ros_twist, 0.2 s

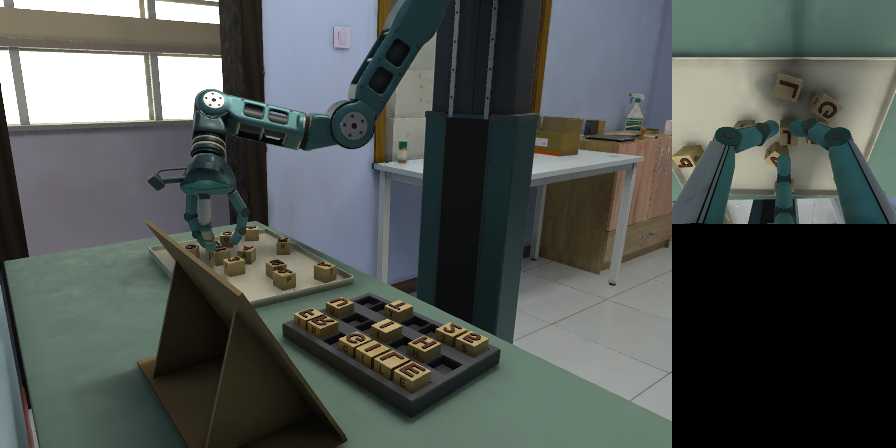R 490 -186 53, 0 1 -100, -68 -74 -1, 33, tips 0 -16 153, 14 8 152, -36 21 152. Base. Camera 960 600 332, -69 -68 -27, -70 71 1

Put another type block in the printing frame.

twist: {linear: {x: -0.005, y: -0.026, z: -0.002}, angular: {x: 0.00, y: 0.00, z: 0.00}}
gripper: {position: 0.033}
thumb: {thumb_x: 0.000, thumb_y: 0.000, thumb_z: 0.000}
index: {index_x: 0.000, index_y: 0.000, index_z: 0.000}
middle: {middle_x: 0.000, middle_y: 0.000, middle_z: 0.000}
cmd_vel: {linear: {x: 0.000, y: 0.000}, angular: {z: 0.00}}
